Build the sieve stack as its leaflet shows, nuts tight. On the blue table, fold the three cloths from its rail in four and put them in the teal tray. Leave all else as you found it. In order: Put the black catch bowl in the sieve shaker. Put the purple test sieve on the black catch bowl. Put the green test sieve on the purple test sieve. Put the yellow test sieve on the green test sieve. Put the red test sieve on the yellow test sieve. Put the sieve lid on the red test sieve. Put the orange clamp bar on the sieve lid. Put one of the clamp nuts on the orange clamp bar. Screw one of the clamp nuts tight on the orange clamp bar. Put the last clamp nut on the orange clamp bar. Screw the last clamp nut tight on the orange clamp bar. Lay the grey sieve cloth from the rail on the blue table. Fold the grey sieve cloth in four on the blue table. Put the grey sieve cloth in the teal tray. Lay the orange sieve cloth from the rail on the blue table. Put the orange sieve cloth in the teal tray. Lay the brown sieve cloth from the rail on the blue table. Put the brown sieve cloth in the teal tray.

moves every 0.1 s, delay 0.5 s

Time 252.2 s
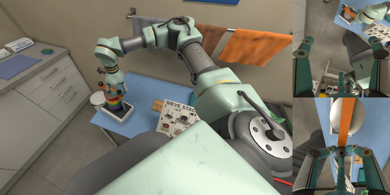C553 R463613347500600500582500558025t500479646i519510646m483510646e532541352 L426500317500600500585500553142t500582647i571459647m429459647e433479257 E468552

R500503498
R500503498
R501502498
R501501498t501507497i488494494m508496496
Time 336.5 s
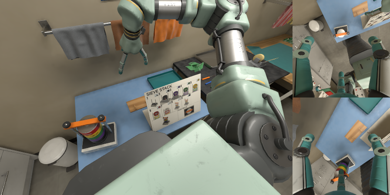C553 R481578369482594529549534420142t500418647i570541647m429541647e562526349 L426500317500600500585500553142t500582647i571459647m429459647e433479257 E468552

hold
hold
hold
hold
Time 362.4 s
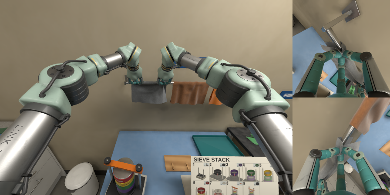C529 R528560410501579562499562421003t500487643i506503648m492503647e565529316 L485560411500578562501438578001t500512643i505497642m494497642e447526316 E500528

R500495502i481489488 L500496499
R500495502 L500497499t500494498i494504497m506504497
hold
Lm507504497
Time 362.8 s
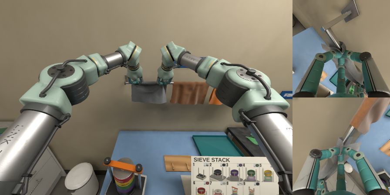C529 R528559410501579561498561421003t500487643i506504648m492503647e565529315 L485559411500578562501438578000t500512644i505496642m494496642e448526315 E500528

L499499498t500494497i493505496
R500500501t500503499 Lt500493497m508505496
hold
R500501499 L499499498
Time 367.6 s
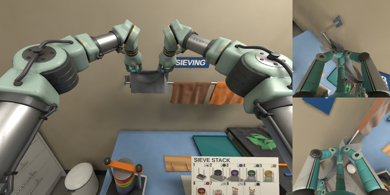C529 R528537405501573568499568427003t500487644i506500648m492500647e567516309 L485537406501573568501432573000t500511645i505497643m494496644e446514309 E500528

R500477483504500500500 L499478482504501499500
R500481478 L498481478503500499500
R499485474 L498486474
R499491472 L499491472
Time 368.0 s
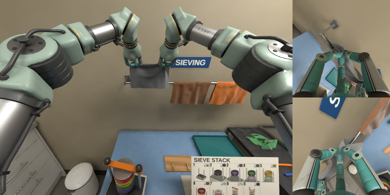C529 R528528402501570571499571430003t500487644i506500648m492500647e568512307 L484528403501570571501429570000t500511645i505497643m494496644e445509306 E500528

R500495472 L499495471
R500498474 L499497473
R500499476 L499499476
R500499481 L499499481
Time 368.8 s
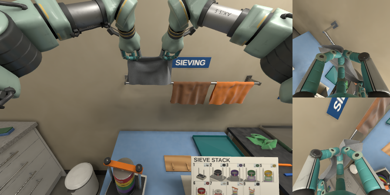C529 R528519388501567575499575433003t500487644i506500648m492500647e577505300 L484519389501567575500425567000t500511645i505497643m494496644e433501299 E500528

hold
hold
hold
hold
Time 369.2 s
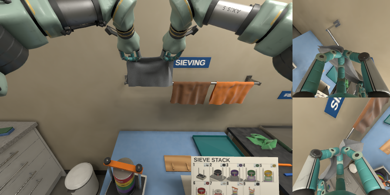C529 R528519384501567574499574433003t500487644i506500648m491500647e579504298 L484519385501567574500426567000t500511645i505497643m494496644e431500297 E500528

hold
hold
hold
hold
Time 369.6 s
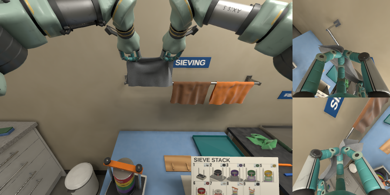C529 R528519383501567574499574433003t500487644i506500648m492500647e579504298 L484519384501567574500426567000t500511645i505497643m494496644e431500297 E500528

hold
hold
hold
hold
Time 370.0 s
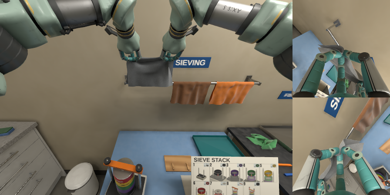C529 R528519383501567574499574433003t500487644i506500648m492500647e579504298 L484519384501567574500426567000t500511645i505497643m494496644e431500297 E500528

B500505499
B501517498
B502531497
B503542496
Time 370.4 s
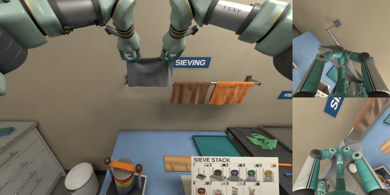C529 R528519383501567574499574433003t500487644i506500648m492500647e579504298 L484519384501567574500426567000t500511645i505497643m494496644e431500297 E500528

B503547495
B503543496
B502532497
B501516499
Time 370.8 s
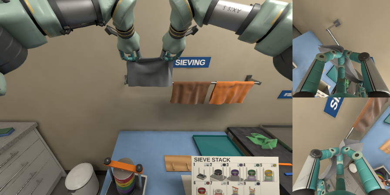C529 R528520383501567574498574433003t500487644i506500648m492500647e574504299 L484519384501567574501426567000t500511645i505497643m494496644e426500298 E500528

R519499497500500501500
hold
hold
hold
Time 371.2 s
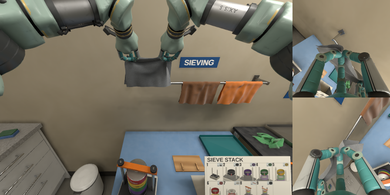C529 R527519383502567574500574433003t500487644i506500648m491500647e581504298 L483520385502567574500426567000t500511645i505497643m494496644e433500297 E500528

hold
hold
hold
hold
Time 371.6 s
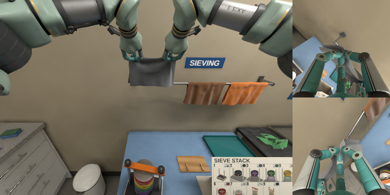C529 R530519383501567574498574433003t500487644i506500648m492500647e580504298 L486519384501567574501426567000t500511645i505497643m494496644e432499297 E500528

hold
hold
hold
hold
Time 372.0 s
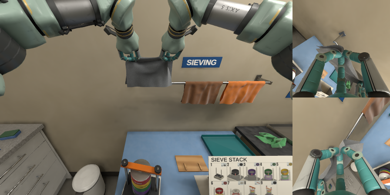C529 R527519383502567574500574433003t500487644i506500648m491500647e579504298 L483520385502567574500426567000t500511645i505497643m494496644e431500297 E500528

hold
hold
hold
hold
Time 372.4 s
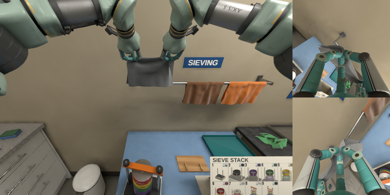C529 R528519383501567574499574433003t500487644i506500648m491500647e579504298 L484519384501567574501426567000t500511645i505497643m494496644e431500297 E500528

R502499498 L502499498
R502503498e498506503 L502503498e503507503
R501508498e498512503 L501509498e503512503
R500516498e497520503 L499516498e503520503
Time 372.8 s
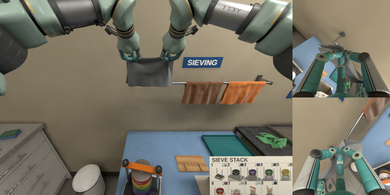C529 R528519383501567574499574433003t500487644i506500648m491500647e579504298 L484519384501567574500426567000t500511645i505497643m494496644e431500297 E500528

R499523499e497526503 L498523499e502526503
R499529499e499530503 L499529499e501530504
R499530499e499530503 L500529498e501530504
R500527498e499529503 L500527498e501529503
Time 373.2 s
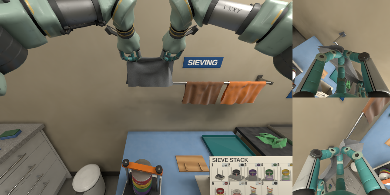C529 R528520383501567574499574433003t500487644i506500648m491500647e579505298 L484520384501567574501426567000t500511645i505497643m494496644e431500297 E500528

R501524498e498528502 L500524498e502528502
R501523497e498528502 L500524498e502529502
R500524498e497528502 L499524498e502529503
R499523498e497528502 L499523498e503528503
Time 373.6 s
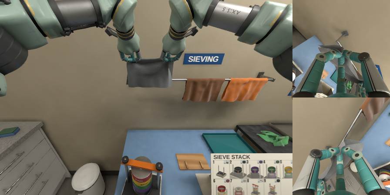C529 R528521383501567574499574433003t500487644i506500648m491500647e580506299 L484521385501567574500426567000t500511645i505497643m494496644e430502298 E500528

R499524498e497527502 L499524498e503528502
R499525498e497528503 L500525498e502529502
R500525498e498528502 L500525498e503529503
R500525499e498529503 L500525498e502529503
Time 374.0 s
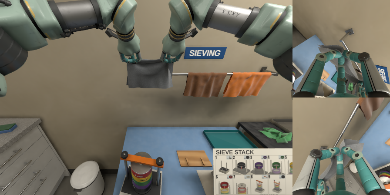C529 R528521383501567574499574433003t500487644i506500648m491500647e580506299 L484521385501567574500426567000t500511645i505497643m494496644e430502298 E500528

R500523499e497528502 L500524499e503528502
R500524498e497528503 L500524499e503528502
R500523498e497527502 L500523499e503528502
R500520498e496526502 L499520498e504527502
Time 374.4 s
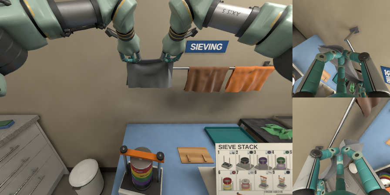C529 R528521383501567574499574433003t500487644i506500648m491500647e580506299 L484521384501567574501426567000t500511645i505497643m494496644e430502298 E500528

R500514498e495521501 L500514498e504522501
hold
L500501498
hold
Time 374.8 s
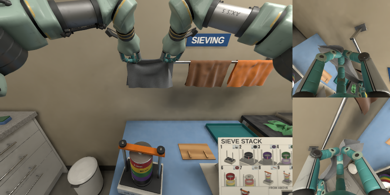C529 R528521383501567574499574433003t500487644i506500648m491500647e580506299 L484521385501567574500426567000t500511645i505497643m494496644e430501298 E500528

hold
hold
hold
hold
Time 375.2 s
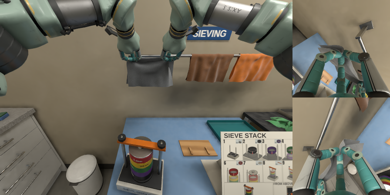C529 R528519383501567574499574433003t500487644i506500648m491500647e579504298 L484519385502567574500426567000t500511645i505497643m494496644e431499297 E500528

hold
hold
hold
hold
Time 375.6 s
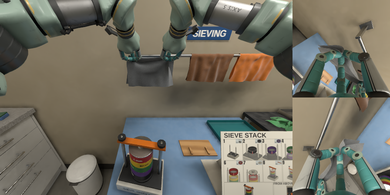C529 R528519383501567574499574433003t500487644i506500648m491500647e579504299 L484519385501567574500426567000t500511645i505497643m494496644e431500298 E500528

E500505
E500519
E500533
E500534
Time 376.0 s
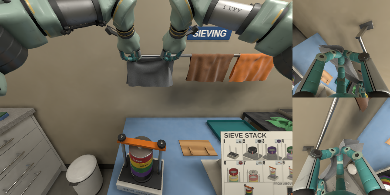C529 R528519383501567574499574433003t500487644i506500648m491500647e579504298 L484520385501567574500426567000t500511645i505497643m494496644e431500298 E500528

hold
hold
R500499499
hold
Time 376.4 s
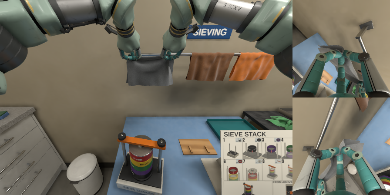C531 R528519384501567574499574433003t500487644i506500648m491500647e579503299 L484519385501567574500426567000t500511645i505497643m494496644e431499298 E500530

hold
hold
hold
hold
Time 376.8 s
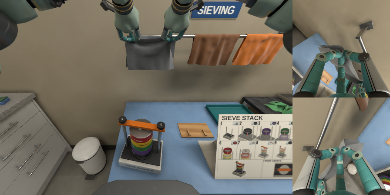C537 R528516384501567574499574433003t500487644i506500648m491500647e579501299 L484516385501567574500426567000t500511645i505497643m494496644e431497298 E500536

hold
R500503497499502502500 L500503499499502501500
R500508495497503504500 L500508500498504503500
R500515493495504506500 L500515502497506504500
R500520492493505508500 L500520503496507504500
R500526490491506510500 L500526504495508504500
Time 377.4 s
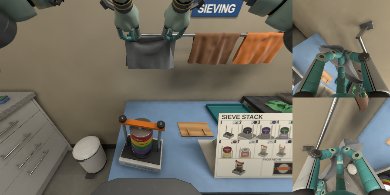C537 R528516384501567574499574433003t500487644i506500648m491500647e579501299 L484516385501567574500426567000t500511645i505497643m494496644e431497298 E500536

R500530488489507511500 L501530505494510504500
R500533487488508511500 L501533505494511504500
R500533487488509511500 L502533506494512504500
R500533487488509511500 L503533506494512504500
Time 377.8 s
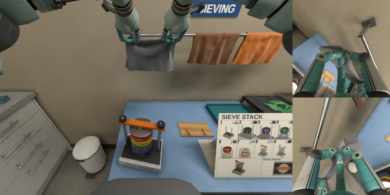C537 R528521383500571571492570429003t500487644i506500648m491500647e581503300 L484521386503569572507428569000t500511645i505497643m494496644e430499300 E500536

R500532487488509511500 L505532506494512504500
R500532487488510510500 L506532506495512504500
R501531487488510509500 L506531506495512503500
R500530487488511509500 L506530506496512503500
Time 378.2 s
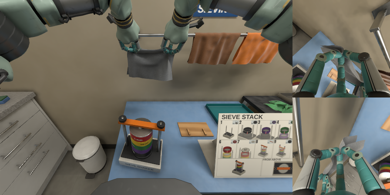C537 R528532379496579561476558422003t500487644i506500648m491500647e584508303 L485532388508575566520434572000t500511645i505497643m494496644e428504304 E500536

R499529488488511508500 L507529506497513503500
R499529488488511508500 L508529506497513504500
R499528489488511507500 L508528507498513503500
R499527490489511507500 L509527507498513503500
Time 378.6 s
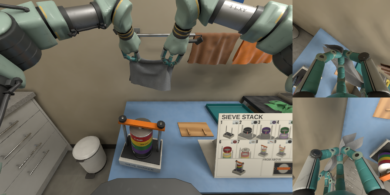C537 R528544374492587550460543419003t500487644i506500648m491500647e587514305 L487544391514579559533440573000t500511645i505497643m494496644e428511308 E500536

R498526490489512506500 L509526507499513503500
R498526490489512505500 L510525506500513503500
R498524491489512505500 L510525506501512503500
R498524491489512504500 L511524506502513502500
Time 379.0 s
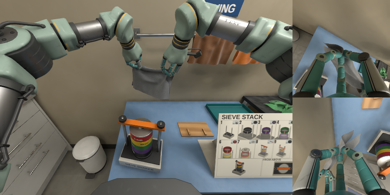C537 R528555370490592538446527420003t500487644i506500648m491500647e589519307 L490555393519583553547445569000t500511645i505497643m494496644e430517312 E500536

R498523492489513504500 L512523506502513502500
R498523492489513503500 L513523506502513502500
R498522492490513503500 L514522505502513503500
R499521493490513502500 L515521505502513503500
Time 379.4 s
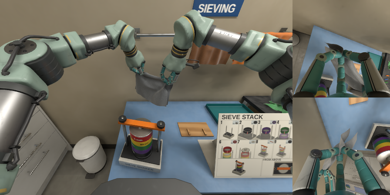C537 R527565367488595527434513426003t500487644i506500648m491500647e589525309 L493564396524584549559447561000t500511645i505497643m494496644e432524315 E500536

R500521493490513502500 L517521504503513503500
R500521494490514501500 L518520504503513502500
R500521494490514501500 L519521504503513502500
R500520494490514501500 L519520504504513502500
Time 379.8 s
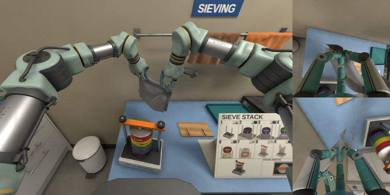C537 R527573364487598517423500436003t500487643i506500648m491500647e588530312 L498573399529584547569448550000t500511645i505497643m494496644e435530318 E500536

R501519495490513501500 L520520504504513503500
R501518495490513500500 L521519503504513503500
R502517496490514500500 L522517503504513503500
R502517496491514499500 L523517503505512502500
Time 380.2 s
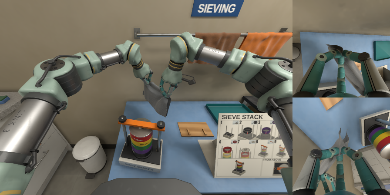C537 R527581362487599507413492451003t500487643i506500648m491500647e587535313 L504580401534583544578449537000t500511645i505497643m494496644e440536320 E500536

R502517497491514499500 L523516502506512502500
R502516498491514499500 L524516501506513502500
R502515499491514498500 L523515501506513502500
R502513499492512498500 L522513501505511502500
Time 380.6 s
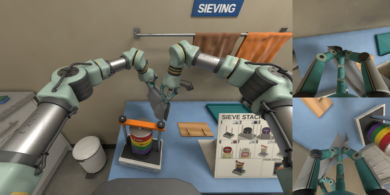C537 R527588361487599497407486466003t500487643i506500648m491500647e586539315 L512588402537583542584451522000t500511645i505497643m494496644e447542321 E500536

R502511499494510498500 L518510500505509502500
R502508499495508498500 L514507499504507502500
R501505499497506499500 L510505498503506501500
R500502498498504499500
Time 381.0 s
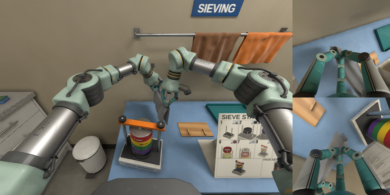C537 R528594360486598488402485485003t500487643i506500648m491500647e585543316 L521594404542581541588452505000t500511645i505497643m494496644e455547322 E500536

hold
L499499497501500500500
hold
hold
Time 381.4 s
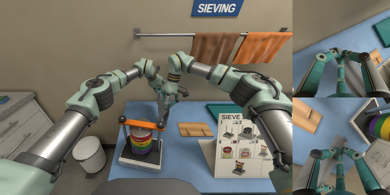C537 R529597360487598483401486496003t500487643i506500648m491499647e583545317 L527597405544580540589454494000t500511645i505497643m494496644e462551321 E500536

hold
hold
R498498499 L497498497
L497498496
